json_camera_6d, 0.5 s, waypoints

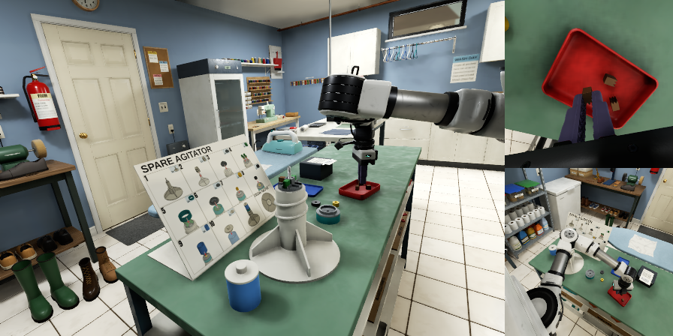R 409 43 929, 9 95 30, 11 -30 95, 10. Base. Camera 403, -9 -95 -29
{"arm": {"position": [0.409, 0.043, 0.929], "rotation": [-0.990, 0.051, 0.130, 0.109, -0.304, 0.946], "gripper": 0.010}, "base": [0.000, 0.000, 0.000]}

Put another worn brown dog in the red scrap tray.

{"arm": {"position": [0.409, 0.075, 0.937], "rotation": [-0.990, 0.051, 0.131, 0.109, -0.304, 0.946], "gripper": 0.007}, "base": [0.000, 0.000, 0.000]}
